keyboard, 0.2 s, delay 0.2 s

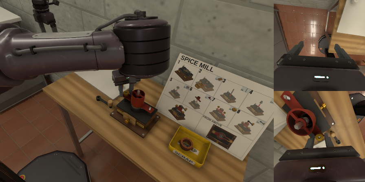R -16 510 522, 0 100 0, -93 0 -37, 35. L -451 411 851, 0 100 0, 80 0 -60, 110. Base. Camera 625, 5 69 72, 100 -7 0

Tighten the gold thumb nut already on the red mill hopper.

R> d1 q25
